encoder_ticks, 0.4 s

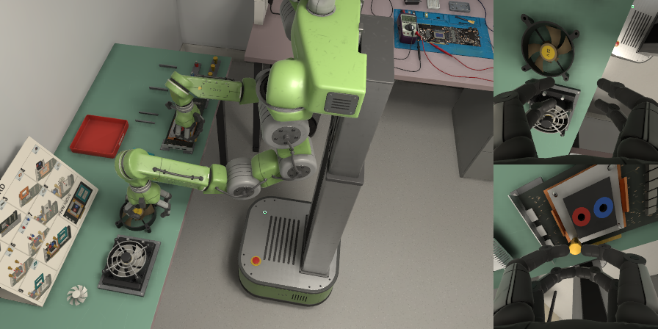R joints -18 -18 56 68 128 141 -107, 428 -75 41, -7 2 -100, -33 -94 0, 14, tips 19 -15 131, 18 15 130, -18 6 130, -18 -7 130. L joints 15 -16 62 71 111 159 109, 458 298 115, 0 0 -100, -97 -24 0, 61, tips 18 38 141, 18 -38 140, -18 -39 140, -18 39 140. Torso joints 728. Base. Camera 43 892 1295, 11 -57 -82, -98 -18 0
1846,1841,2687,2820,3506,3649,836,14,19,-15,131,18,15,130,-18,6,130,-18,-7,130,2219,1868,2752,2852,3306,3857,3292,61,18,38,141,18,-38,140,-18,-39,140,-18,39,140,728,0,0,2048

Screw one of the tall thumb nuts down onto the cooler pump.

1846,1905,2555,2923,3526,3650,1396,0,19,-9,128,18,7,126,-18,-1,127,-18,-1,127,2219,1869,2752,2852,3306,3856,3292,61,18,39,140,18,-38,140,-18,-39,140,-18,39,140,728,0,0,2048
